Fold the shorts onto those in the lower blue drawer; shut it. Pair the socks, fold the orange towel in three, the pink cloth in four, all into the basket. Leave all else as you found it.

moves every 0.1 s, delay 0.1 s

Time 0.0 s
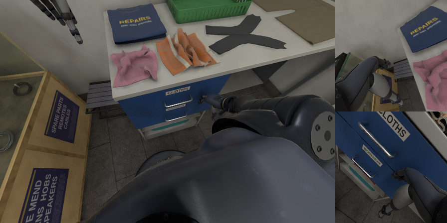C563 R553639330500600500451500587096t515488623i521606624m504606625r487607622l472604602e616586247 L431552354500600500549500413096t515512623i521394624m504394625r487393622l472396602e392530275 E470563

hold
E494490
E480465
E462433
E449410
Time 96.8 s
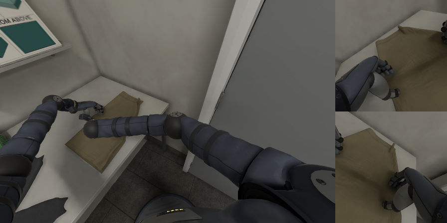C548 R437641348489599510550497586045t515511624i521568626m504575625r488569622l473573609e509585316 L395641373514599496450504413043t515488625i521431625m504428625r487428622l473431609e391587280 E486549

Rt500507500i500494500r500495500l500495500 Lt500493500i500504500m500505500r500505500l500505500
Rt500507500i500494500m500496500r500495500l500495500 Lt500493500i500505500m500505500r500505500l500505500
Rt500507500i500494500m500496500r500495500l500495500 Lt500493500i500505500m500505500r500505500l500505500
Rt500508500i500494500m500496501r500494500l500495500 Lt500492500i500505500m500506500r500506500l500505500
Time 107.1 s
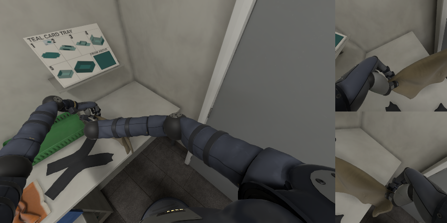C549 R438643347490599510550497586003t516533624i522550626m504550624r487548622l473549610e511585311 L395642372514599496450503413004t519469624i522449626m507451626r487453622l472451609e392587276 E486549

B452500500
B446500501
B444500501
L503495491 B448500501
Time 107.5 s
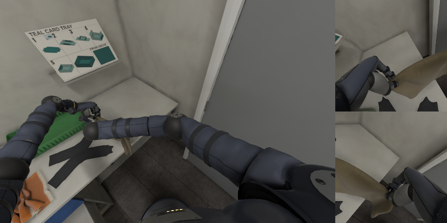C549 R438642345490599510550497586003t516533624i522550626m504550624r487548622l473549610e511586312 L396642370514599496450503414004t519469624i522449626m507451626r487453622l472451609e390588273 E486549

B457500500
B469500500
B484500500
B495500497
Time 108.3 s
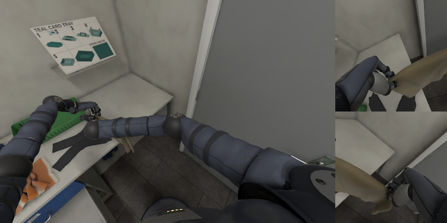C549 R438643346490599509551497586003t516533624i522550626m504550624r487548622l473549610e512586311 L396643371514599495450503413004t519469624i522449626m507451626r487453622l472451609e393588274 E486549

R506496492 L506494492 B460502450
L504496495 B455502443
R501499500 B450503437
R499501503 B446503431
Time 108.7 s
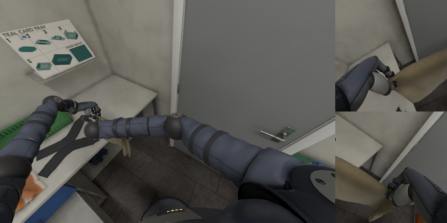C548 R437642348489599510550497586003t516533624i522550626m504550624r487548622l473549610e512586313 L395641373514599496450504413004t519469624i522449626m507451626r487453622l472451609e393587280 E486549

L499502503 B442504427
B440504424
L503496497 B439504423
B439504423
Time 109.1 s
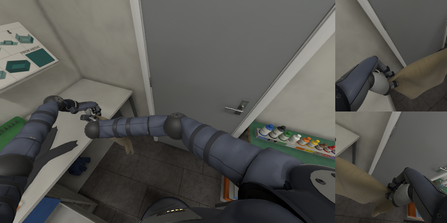C549 R438643348490599510550497586003t515533624i522550625m504551624r487548622l473549610e514586311 L396642373514599496450503413004t520469624i522449626m507451626r487453622l472451609e394587278 E486549

B439505424
R498500500 B442504427
B445504432
B449503437
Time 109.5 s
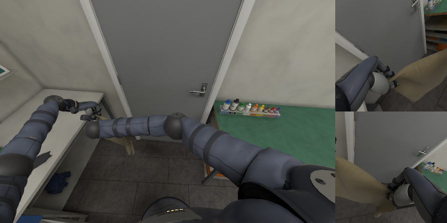C549 R438642348489599510550497586003t514533624i522550625m504551624r487548622l473549610e513586312 L395642373514599496450503413003t520469624i521449626m507452626r487453622l472451609e393587280 E486549

B454503443
L499499499 B461503451
R499500500 B468502460
L497501501 B475502471
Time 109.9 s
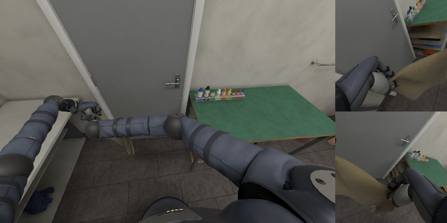C548 R437642348489599510550497586002t514533624i522550625m504551624r487548622l473549610e509586316 L395641373514599496450503413003t521468624i521449626m507452625r487453622l472451609e391587280 E486549

R497501501 B482501480
R497501501 B490501489
L498500500 B497501497
R499500501 B501501503
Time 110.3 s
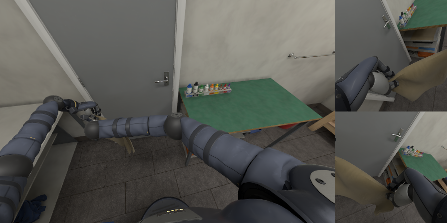C548 R437642348489599510550497586002t514533624i522550625m504551624r487548622l473549610e509586316 L395642373514599496450503413003t521468624i521449626m507452625r487453622l472451609e391587280 E486549

B503501509
L500500500 B503501515
B504501521
R500499498 L499499498 B505501528
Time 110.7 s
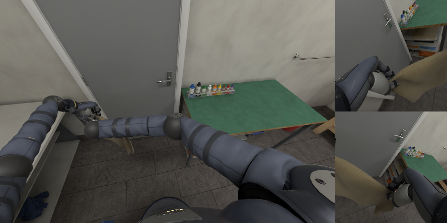C549 R437642348490599510550497586002t514533624i522550625m504551624r487548622l473549610e509586314 L395642372514599496450503413003t521468624i521449626m507452625r487453622l472451609e391587278 E486549

B506501534
R499500499 L499499499 B506501540
B507501545
B508501549
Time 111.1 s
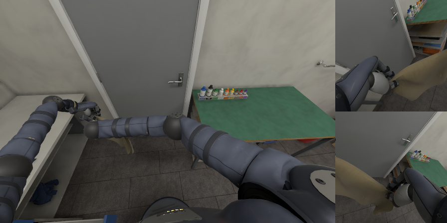C549 R437642348490599510550497586003t514533624i522550625m504551624r487548622l473549610e509586314 L395642372514599496450503413003t521468624i521449626m507452625r487453622l472451609e391587278 E486549

B509501554
R500499499500499500500 B510501558
L499500499 B511501563
B511502566
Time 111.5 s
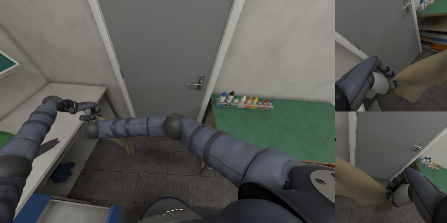C549 R437642348490599510550497587003t514533624i522550625m504551624r487548622l473549610e507586316 L395642372514599496450503413003t520468624i521449626m507452625r487453622l472451609e389587276 E486549

B511502570
R499499499 B512502572
B512502575
B512502577
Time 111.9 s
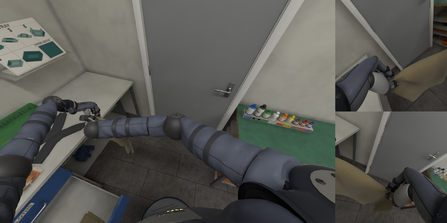C549 R437642348490599510550497587003t515533624i522550625m504551624r487548622l473549610e506586315 L394642372514599496450503413003t520468624i521449626m507452625r487453622l472451609e389587276 E486549

B513502579
B513502580
L500499499 B513502580
B513502581
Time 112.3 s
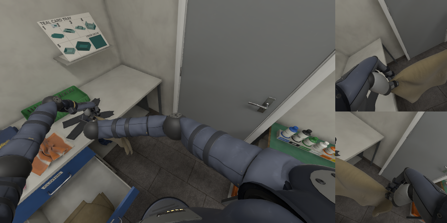C549 R437642347490599510550497587003t516533624i522550626m504551624r487548622l473549610e506586315 L394642372514599496450503413003t520468624i521449626m507452625r487453622l472451609e389587275 E486549

B513502581
B512502581
B512503581
B512503579
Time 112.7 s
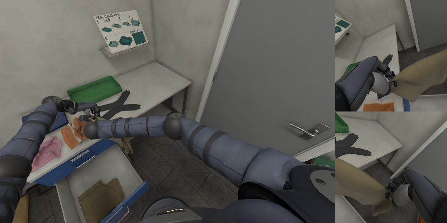C549 R437642347490599510550497587002t516533624i522550626m504550624r487548622l473549610e506586315 L394642372514599496450503413003t520468624i521449626m507452626r487453622l472451609e389587275 E486549

B512503576
B512503573
B511503570
B510503566
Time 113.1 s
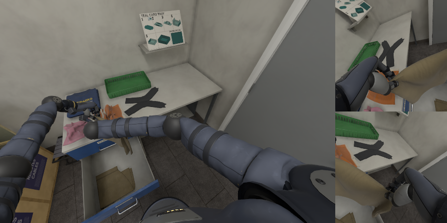C549 R437642348490599510550497587002t517533624i522550626m504550624r487548622l473549610e507586315 L394642372514599496450503413003t520468624i521449626m507452626r487453622l472451609e390587276 E486549

B509503564
B509503561
R501499499 B509503557
L501499500 B508503553
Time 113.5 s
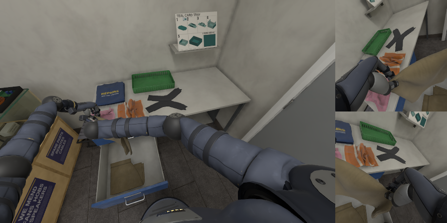C549 R437642348490599510550497587002t517533624i522550626m504550624r487548622l473549610e507586315 L394642372514599496450504413003t520468624i521449626m507452626r487453622l472451609e390587277 E486549

B507503548
R502499500 B506503543
B505503539
L501498500 B504503534
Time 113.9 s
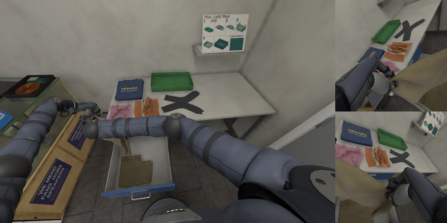C549 R437642348490599510550497587002t517533624i522550626m504550624r487548622l473549610e510586315 L395642372514599496450503413003t520468624i521449626m507452626r487453622l472451609e391587278 E486549

B504503529
L501499500 B504503523
B503503517
R502500501 L503499501 B501503511
